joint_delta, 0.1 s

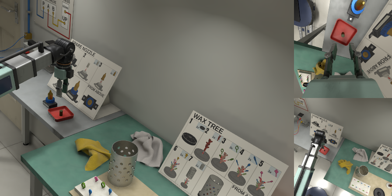R joints -12 99 75 75 0 -99 78, 641 121 137, 0 0 -100, 92 40 0, 36. Torso joints 599. Camera -167 -1031 922, 69 55 -47, 68 -71 17

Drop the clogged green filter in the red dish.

done
